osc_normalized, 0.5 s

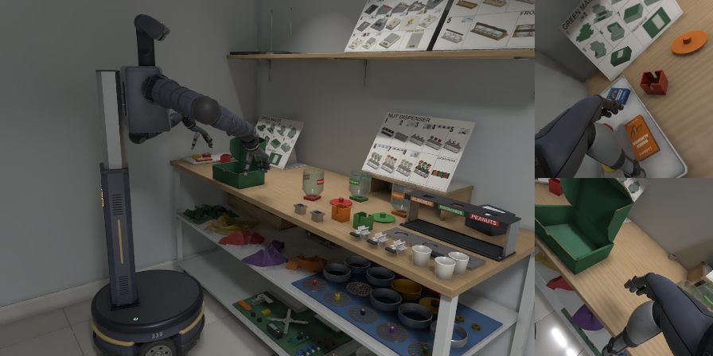R 447 -252 908, -8 11 -99, 83 56 0, 96, tips 15 -12 123, 21 106 124, 4 106 126, -12 107 122, -28 103 103. L 410 528 878, 0 0 -100, -99 -14 0, 96, tips 15 13 123, 21 -106 124, 4 -107 125, -13 -107 122, -27 -103 103. Base. Camera -178 -1884 1354, 38 89 -26, 92 -39 2

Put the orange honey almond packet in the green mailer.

[0.000, 0.000, 0.000, 0.000, 0.000, 0.000, -1.00, 0.000, 0.000, 0.000, 0.000, 0.000, 0.000, 0.000, 0.000, 0.000, 0.000, 0.000, 0.000, 0.000, 0.000, 0.000, 0.077, 0.011, -0.287, -0.013, -0.002, 0.028, -1.00, 0.000, 0.000, 0.000, 0.000, 0.000, 0.000, 0.000, 0.000, 0.000, 0.000, 0.000, 0.000, 0.000, 0.000, 0.000, 0.000, 0.000, 0.000]
